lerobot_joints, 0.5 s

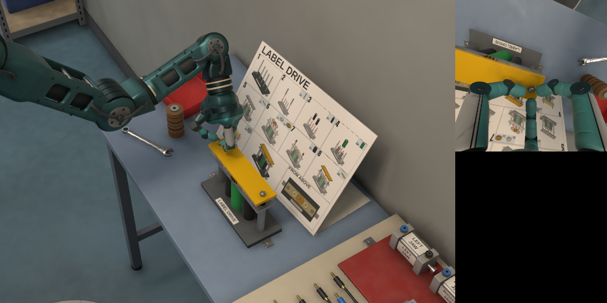R joints -1 35 69 -41 -111 -87, 548 -56 163, 0 0 -100, 26 97 0, 18, tips 0 -18 136, 15 9 136, -15 9 136. Torso joints 839. Base. Camera -37 -922 1263, 39 56 -74, 82 -57 1
{"j1.pos": -1.5, "j2.pos": 35.1, "j3.pos": 69.0, "j4.pos": -41.4, "j5.pos": -111.4, "j6.pos": -87.0, "grip.pos": 12, "thumb_x.pos": 0.0, "thumb_y.pos": -17.6, "thumb_z.pos": 135.9, "index_x.pos": 15.1, "index_y.pos": 8.7, "index_z.pos": 136.0, "middle_x.pos": -14.9, "middle_y.pos": 8.6, "middle_z.pos": 136.0, "t1.pos": 838.6, "forward.pos": 0.0, "left.pos": 0.0, "turn_left.pos": 0.0}

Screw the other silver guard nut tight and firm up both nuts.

{"j1.pos": -1.3, "j2.pos": 27.1, "j3.pos": 83.4, "j4.pos": -37.3, "j5.pos": -93.9, "j6.pos": -117.6, "grip.pos": 14, "thumb_x.pos": 0.0, "thumb_y.pos": -17.8, "thumb_z.pos": 135.8, "index_x.pos": 15.6, "index_y.pos": 9.3, "index_z.pos": 136.0, "middle_x.pos": -15.5, "middle_y.pos": 9.3, "middle_z.pos": 136.0, "t1.pos": 838.6, "forward.pos": 0.1, "left.pos": 0.0, "turn_left.pos": 0.0}
